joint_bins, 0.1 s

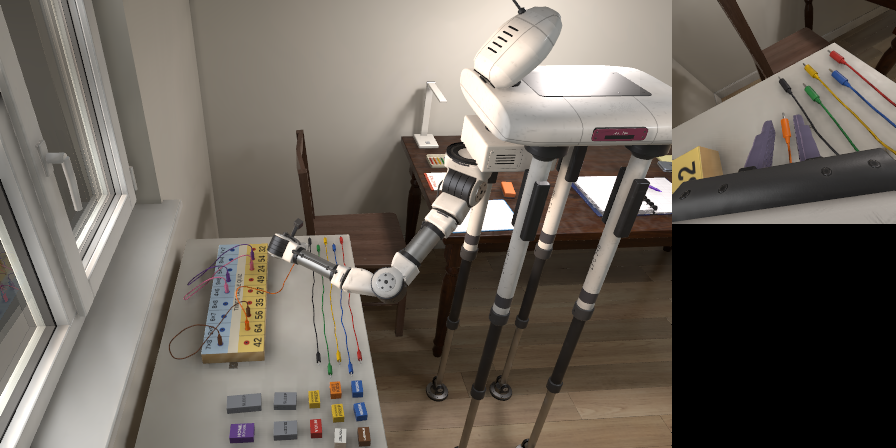R joints -44 52 81 85 -101 -79 -104, 717 -188 804, -26 -75 -61, -94 34 -1, 26. Torso joints 674. Base. Camera 735 1275 1907, -8 -82 -56, -100 8 2

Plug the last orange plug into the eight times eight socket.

129 127 128 126 129 129 129 41 128 128 128 128
